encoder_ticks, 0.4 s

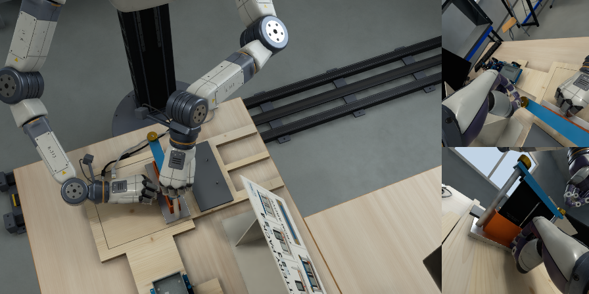R joints 28 38 -45 62 -41 60 71, 541 -171 38, 18 64 -75, 19 73 66, 0, tips 21 44 80, 17 48 124, 6 44 74, -10 40 66, -23 39 60. L joints 67 -1 -66 68 42 -69 28, 627 -140 222, 0 0 -100, -82 57 0, 0, tips 16 -43 120, 17 -54 121, 7 -43 71, -10 -41 63, -21 -40 56. Torso joints 733. Camera 1143 -249 1340, -45 20 -87, 37 93 2
2368,2479,1538,2749,1585,2732,2856,0,21,44,80,17,48,124,6,44,74,-10,40,66,-23,39,60,2809,2033,1301,2825,2530,1262,2362,0,16,-43,120,17,-54,121,7,-43,71,-10,-41,63,-21,-40,56,733

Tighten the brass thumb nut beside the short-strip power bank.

2368,2470,1532,2729,1578,2734,2849,0,21,45,80,20,33,117,6,44,75,-10,40,67,-23,39,60,2816,2028,1305,2816,2536,1258,2357,12,15,-27,125,15,-66,126,7,-43,75,-10,-40,67,-21,-39,59,732
